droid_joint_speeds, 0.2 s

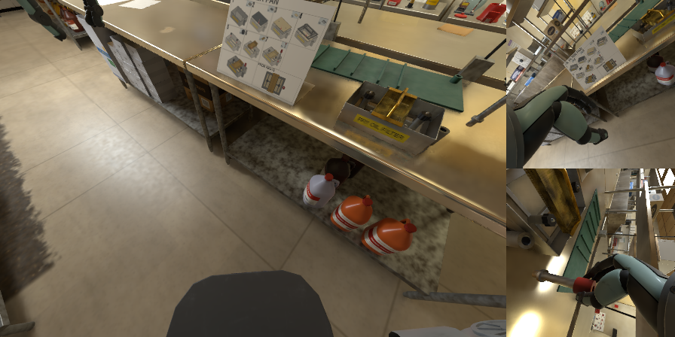R joints 14 104 4 75 100 -53 -23, 527 -684 1071, 22 -64 -73, 95 31 2, 20, tips 14 22 105, 20 55 106, 5 54 105. L joints 120 84 -63 104 136 -101 60, 483 212 1208, 0 0 -100, -91 41 0, 40, tips 13 -13 105, 20 -66 105, 5 -65 105. Torso joints 182. Base. Camera 179 -7 1287, 56 -5 -83, -6 -100 1

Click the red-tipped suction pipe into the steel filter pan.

[-0.58, 0.05, 0.79, 0.33, 0.03, -0.27, 0.38, 0.94, 0.000, 0.000, 0.000, 0.000, 0.000, 0.000, 0.000, 0.000, 0.000, 0.00, -0.01, 0.00, 0.00, 0.00, 0.00, 0.01, 0.50, 0.000, 0.000, 0.000, 0.000, 0.000, 0.000, 0.000, 0.000, 0.000, 0.000, 0.000, 0.000, 0.00]
